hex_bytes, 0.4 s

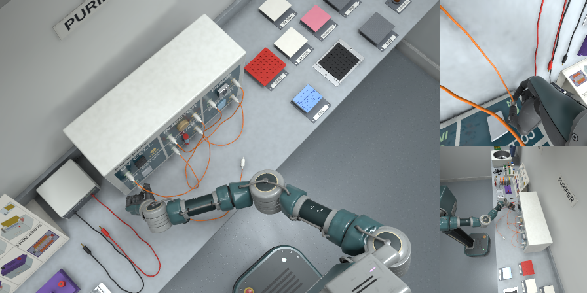R -245 1415 263, -21 46 86, -49 72 -50, 3, tips 16 33 107, 19 57 109, 6 45 62, -10 44 56, -22 42 51. Base. Camera 1483, 1 96 28, 100 -1 0

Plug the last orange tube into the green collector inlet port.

7AE81A84B7B48B07C3FF5800800800800800800800800800800800800800800800800800800
